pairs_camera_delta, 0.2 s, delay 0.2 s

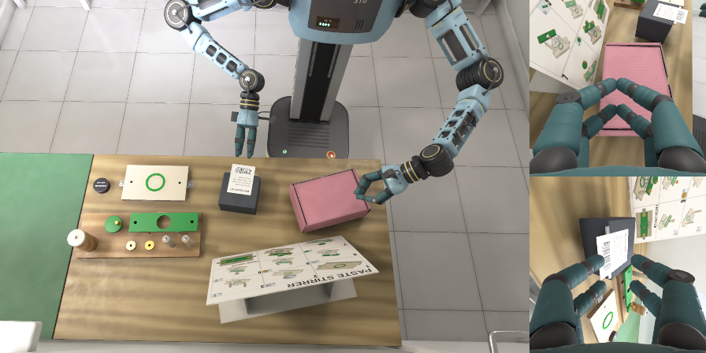R -64 -77 1124, -12 98 17, -7 16 -98, 29, tips 19 -23 131, 19 23 131, -19 23 131, -19 -23 131. L 284 52 1039, -76 43 48, -27 -89 37, 0, tips 19 5 130, 19 -8 130, -19 -8 130, -19 5 130. Base. Camera 1136, 0 -38 -93

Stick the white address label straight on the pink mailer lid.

R: position x=+0 y=+20 z=+31 rotation rx=+0.1 ry=+0.2 rz=+0.5 grip=-6 thumb thumb_x=+0 thumb_y=+4 thumb_z=+0 index index_x=+0 index_y=-5 index_z=+0 middle middle_x=+0 middle_y=-5 middle_z=+0 ring ring_x=+0 ring_y=+5 ring_z=+0 | L: thumb thumb_x=+0 thumb_y=-2 thumb_z=-1 index index_x=+0 index_y=+3 index_z=-2 middle middle_x=+0 middle_y=+3 middle_z=-2 ring ring_x=+0 ring_y=-3 ring_z=-1
